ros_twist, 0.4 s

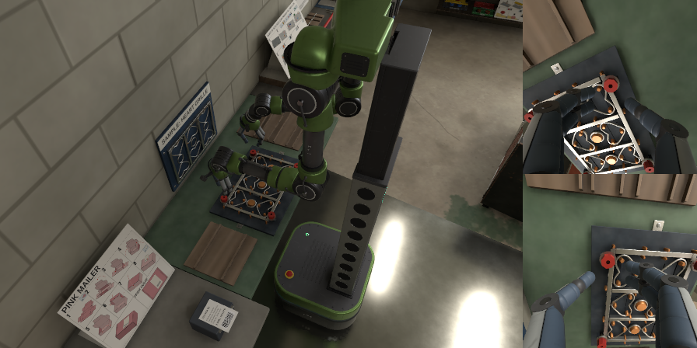R 446 -113 914, -5 -1 -100, -98 -17 5, 42, tips 0 -30 145, 12 29 147, -12 29 147. L 447 181 913, -5 3 -100, 87 -49 -6, 41, tips 0 30 145, 12 -29 147, -12 -29 147. Base. Camera -174 1029 2211, 29 -58 -76, -91 -42 -4

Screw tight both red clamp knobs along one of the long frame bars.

right_twist: {linear: {x: 0.001, y: 0.000, z: 0.003}, angular: {x: 0.00, y: 0.00, z: 0.00}}
right_gripper: {position: 0.042}
right_thumb: {thumb_x: 0.000, thumb_y: 0.000, thumb_z: 0.000}
right_index: {index_x: 0.000, index_y: 0.000, index_z: 0.000}
right_middle: {middle_x: 0.000, middle_y: 0.000, middle_z: 0.000}
left_twist: {linear: {x: 0.001, y: 0.000, z: 0.003}, angular: {x: 0.00, y: 0.00, z: 0.00}}
left_gripper: {position: 0.041}
left_thumb: {thumb_x: 0.000, thumb_y: 0.000, thumb_z: 0.000}
left_index: {index_x: 0.000, index_y: 0.000, index_z: 0.000}
left_middle: {middle_x: 0.000, middle_y: 0.000, middle_z: 0.000}
cmd_vel: {linear: {x: 0.000, y: 0.000}, angular: {z: 0.000}}
